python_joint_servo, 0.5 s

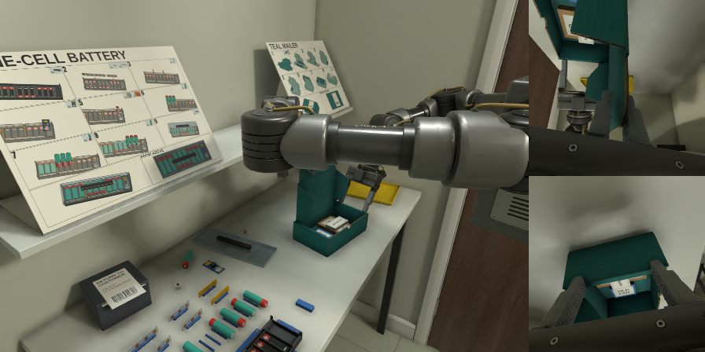R joints 79 27 -99 92 -50 4 62, 527 -75 74, -1 49 -87, -100 -1 1, 83. L joints 87 34 -89 92 -50 13 59, 594 87 225, 11 -67 -74, 99 1 15, 14. Torso joints 773. Base. Camera -10 840 613, 67 -63 -39, -68 -73 0
right.servo_j([1.372, 0.477, -1.731, 1.606, -0.872, 0.061, 1.084])
right.gripper.move(0.083)
left.servo_j([1.513, 0.602, -1.550, 1.609, -0.867, 0.229, 1.025])
left.gripper.move(0.014)
torso.move(0.773)
base.move(0.000, 0.000, 0.000)

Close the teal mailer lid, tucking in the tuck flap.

right.servo_j([1.357, 0.457, -1.748, 1.579, -0.870, 0.042, 1.073])
left.servo_j([1.516, 0.593, -1.553, 1.578, -0.870, 0.247, 1.012])
torso.move(0.771)
